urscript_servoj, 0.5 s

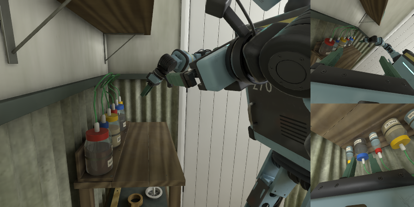R joints 113 86 -103 123 52 -70 72, 461 -471 242, 56 -26 -79, 44 90 2, 38. L joints 40 38 -4 123 -71 64 -8, 410 145 398, 18 -98 -7, -88 -19 43, 110. Torso joints 488. Base. Camera 548 502 399, -15 -97 -21, -99 15 0
servoj([1.9674, 1.4943, -1.7967, 2.1528, 0.9122, -1.2170, 1.2608]) # right
rq_move(168) # right
servoj([0.7040, 0.6562, -0.0780, 2.1516, -1.2316, 1.1238, -0.1428]) # left
rq_move(0) # left
set_torso([0.488])
set_base([0.000, 0.000, 0.0000])

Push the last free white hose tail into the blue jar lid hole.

halt
